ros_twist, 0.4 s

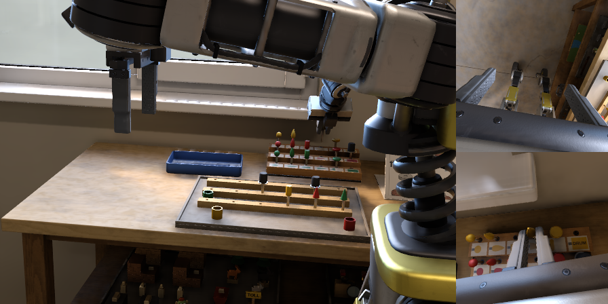R 129 -774 110, 11 -66 -74, -99 -17 0, 13. L 399 64 314, 0 0 -100, 0 -100 0, 110. Base. Camera 148 847 502, 14 -95 -28, -99 -16 4

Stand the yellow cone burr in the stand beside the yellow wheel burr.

right_twist: {linear: {x: -0.001, y: -0.012, z: -0.019}, angular: {x: -0.01, y: 0.00, z: 0.00}}
right_gripper: {position: 0.008}
left_twist: {linear: {x: 0.000, y: 0.000, z: 0.000}, angular: {x: 0.00, y: 0.00, z: 0.00}}
left_gripper: {position: 0.110}
cmd_vel: {linear: {x: 0.000, y: 0.000}, angular: {z: 0.000}}
